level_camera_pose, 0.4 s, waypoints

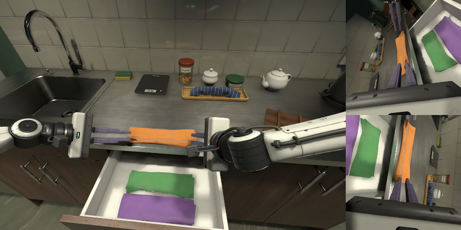R 77 407 357, -23 68 70, 6 -71 71, 14. L -165 413 376, 78 48 40, -6 70 -71, 14. Base. Head 5 40. Camera 1360, 0 64 77, 100 0 0
R519602339477568570506429571014 L459603344578548540494570429014 B500500500 E500500

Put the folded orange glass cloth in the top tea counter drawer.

R520598336 L455600342
